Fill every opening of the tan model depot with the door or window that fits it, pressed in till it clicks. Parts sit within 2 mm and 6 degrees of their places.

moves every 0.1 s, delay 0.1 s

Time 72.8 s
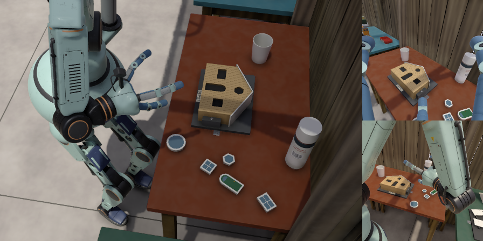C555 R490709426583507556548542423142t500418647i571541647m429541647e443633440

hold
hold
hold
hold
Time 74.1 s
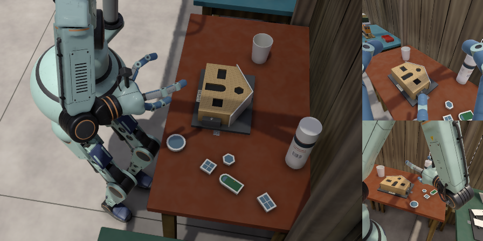C555 R493711425580511560551541424122t500431647i560534647m440534647e445634439

R518511487492491506500t500505500i490494500m510494500
R521514484491489507500t500506500i489494500m511494500
R523516482489487508500t500507500i490494500m510494500
R524517482487485508500t500508500i490494500m510494500
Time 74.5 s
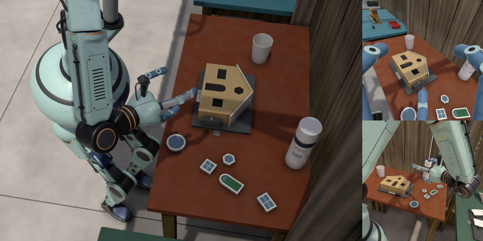C555 R501717419568526569559537428098t500439646i547528647m453528647e451638435

R523517483485484507500t500508500i490494500m510494500
R523518483484484506500t500508500i490494500m510494500
R522518483485484506500t500509500i490494500m510494500
R522519484485484505500t500510500i496497500m504497500
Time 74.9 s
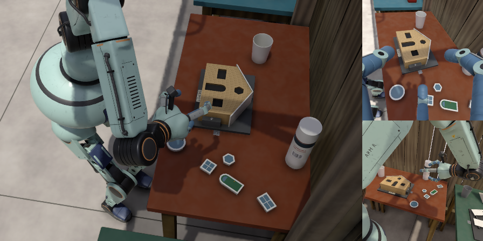C555 R511725412546548575572529437074t500449647i536521647m464521647e460643430

R523520484484483504500t500512500i496497500m504497500
R522520485483483503500t500512500i497498500m503498500
R521521486483483503500t500503500i494497499m506497499
R520522486483483502500t500512497i481489494m519489494
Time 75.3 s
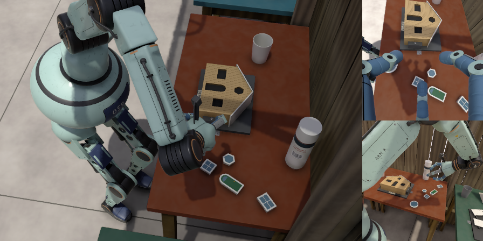C555 R520735405522568570586520453056t500462647i531517647m469517647e469650428

R521523486483482500500t500505499i495497499m505497499
R520523487483482500500t500514496i487493495m513493495
R518523488483482499500t500498502i510506503m490506503
R518524489483482498500t500496502
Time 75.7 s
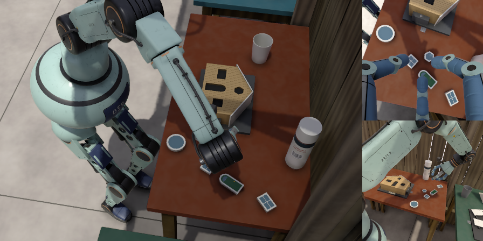C555 R528746399504584554596512474031t500472644i518511643m481511643e478656428

R517525489483482498500
R516527489483481497500
R515527491483481496500
R513528492484482496500
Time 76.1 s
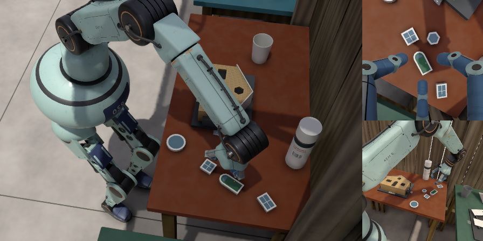C555 R535758394496595531600504501052t500466647i529517647m471517647e484659431

R511529493485483495500
R509528495487484495500
R507525497489486496500
R503521498491490497500
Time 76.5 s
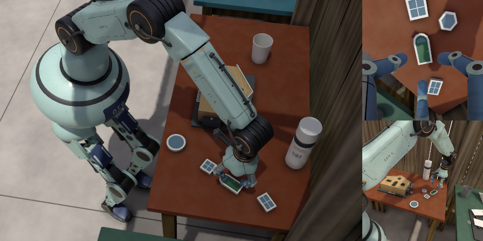C555 R540770390497599510597500525052t500466647i529517647m470517647e488660434

R502517499493492497500
R501511500496495498500
R500506500497497499500
R500503500
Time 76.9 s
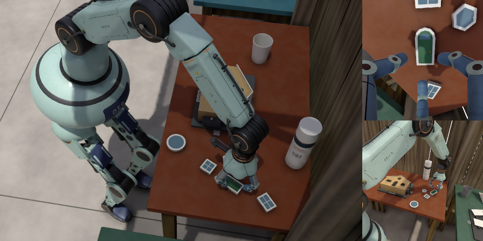C555 R541777390500600501594500535052t500466647i529517647m470517647e489660435

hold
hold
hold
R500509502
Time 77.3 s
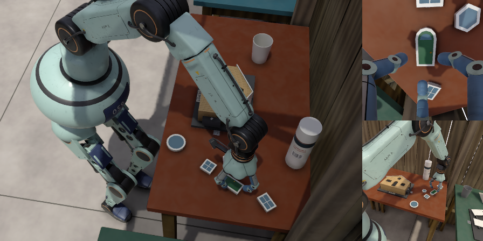C555 R541777390500600500593500536052t500466647i530517647m470517647e489660435

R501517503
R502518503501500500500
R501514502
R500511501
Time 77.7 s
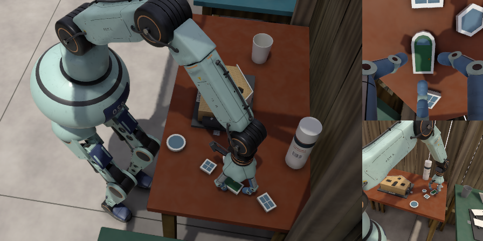C555 R541784391500600501593500536052t500466647i529517647m470517647e491664433

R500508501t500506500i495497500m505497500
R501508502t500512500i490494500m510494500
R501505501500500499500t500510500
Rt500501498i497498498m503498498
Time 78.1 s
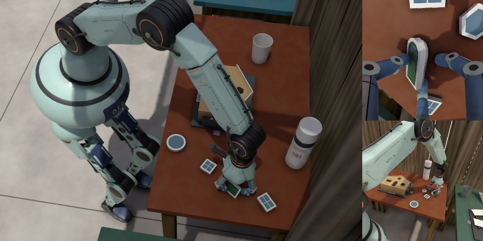C555 R541786391500600500593500536039t500471647i522513647m476514647e491665433

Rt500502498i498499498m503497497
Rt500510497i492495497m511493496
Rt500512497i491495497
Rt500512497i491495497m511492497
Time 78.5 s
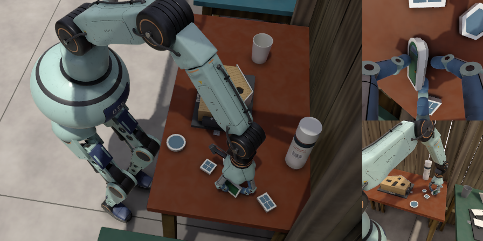C555 R541786391500600500593500536031t500474646i516509644m480515646e491665433

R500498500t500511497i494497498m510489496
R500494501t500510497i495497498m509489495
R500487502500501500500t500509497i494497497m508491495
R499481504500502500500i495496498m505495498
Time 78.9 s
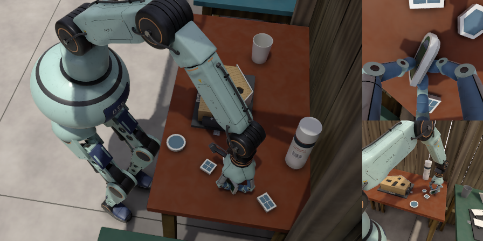C555 R541784391500600500593499536016t500480645i510507642m486508643e491663434

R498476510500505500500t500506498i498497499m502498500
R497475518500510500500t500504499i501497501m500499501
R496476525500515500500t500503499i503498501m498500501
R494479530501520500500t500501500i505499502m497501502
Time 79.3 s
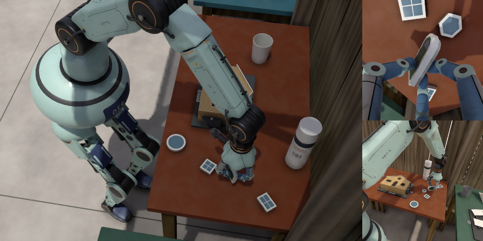C555 R540773399501600500598499522017t500479646i510507643m486508645e486654440

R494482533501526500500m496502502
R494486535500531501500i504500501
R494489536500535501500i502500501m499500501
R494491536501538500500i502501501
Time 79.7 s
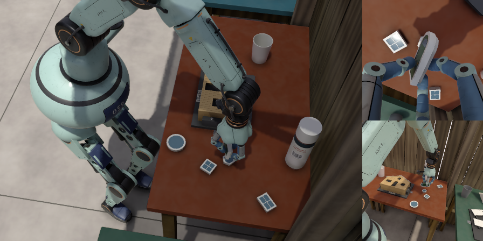C555 R537766414500600500597500476022t500479646i514507644m483510646e482645449

R494492537501538500500t500501500
R493493538501538500500i501501501
R493495538500539500500i501501501m499500500
R493496537500539500500i502501501m500500499
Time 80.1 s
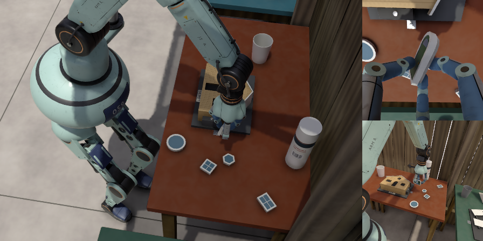C555 R534763431501600500568500427023t500479646i515509645m483510647e477639457

R494497538501539500500
R494498538501539500500
R493499538501539500500
R493499538500538500500
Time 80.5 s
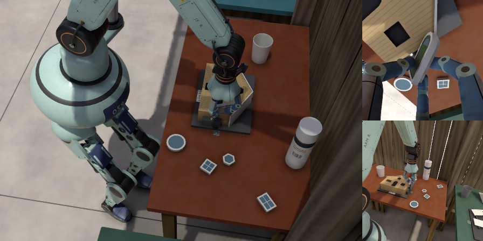C555 R531762447500600500516500401023t500479646i516509646m483510646e474635464

R494500538500538500500
R494501537501537500500
R494502535501534500500
R494502533501529500500
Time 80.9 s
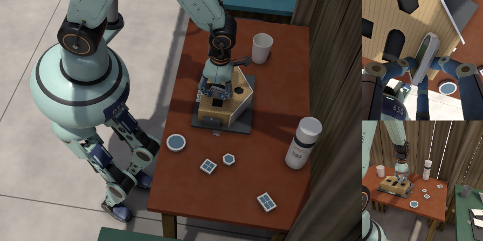C555 R528763464500600500462500408024t500479646i516509646m483510646e472633470

R495502528501523500500
R496502522500518500500
R498502515500512500500
R499501509501507500500
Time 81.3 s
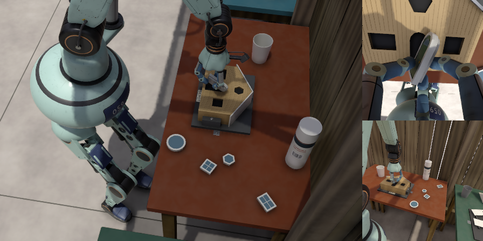C555 R527764474500600500438500422024t500479646i516509646m483510646e472633473

hold
R500500501500501500500
R500500500
hold
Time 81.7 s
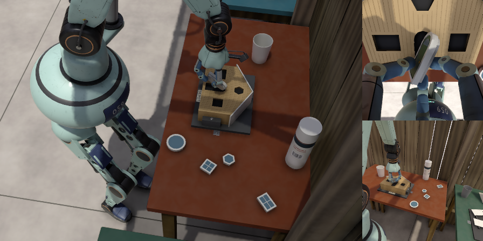C555 R526764475500600500435500424024t500479646i516509646m483510646e472633473

hold
R500498497
R501495493
R502493487501500499500
R502491479501501498500t500499500i502501500m498501500
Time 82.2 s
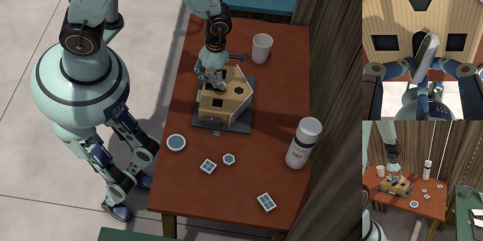C555 R527762473500600501435501424024t500479646i516509646m483510646e470632472

R503491470502501497500
R504492464504501496500
R505494460505502495500i502501501m499501501
R505496458506503494500
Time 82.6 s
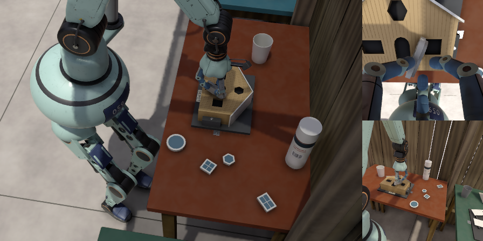C555 R529759459506600506434508425027t500478646i518510646m482511646e467631467

R505499457508504492500
R505500457508504490500
R504502457508504490500
R505504457508503490500
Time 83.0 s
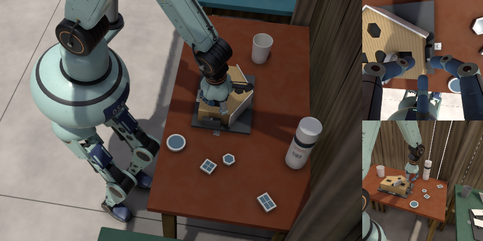C555 R531758440519597517432525431028t500478646i519511647m481512647e468634458

R505507458509503490500
R505508458509504490500
R505510458508504490500
R505512459508504490500
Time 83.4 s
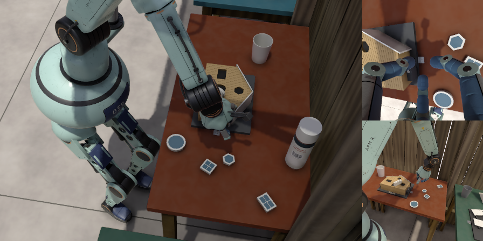C555 R534761422534590528433544440028t500478646i519511647m481512647e471641444

R505514459509504490500
R504517460509504490500
R504520462508504491500
R504523464506503492500
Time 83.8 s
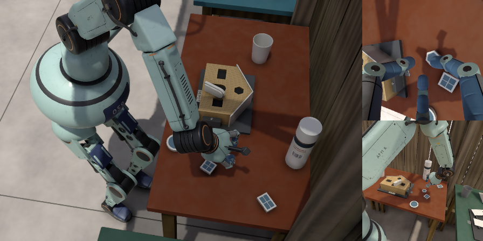C555 R536767404549579537438561451028t500478646i519511647m481512647e474654427

R504527468505503494500
R504528473504503495500
R503526479503502496500
R502522486
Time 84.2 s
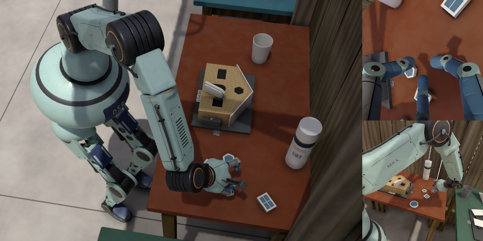C555 R538779391557571541442570458028t500478646i519511647m481512647e476669415

R501517492
R500512496
R500507498
R500505500
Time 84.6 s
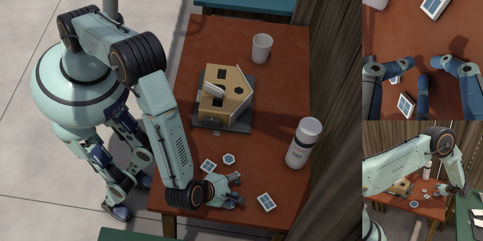C555 R538785387557571541443571459028t500478646i519511647m481512647e477674412

hold
hold
R500495502
R500488505t500494500i505504500m494504500
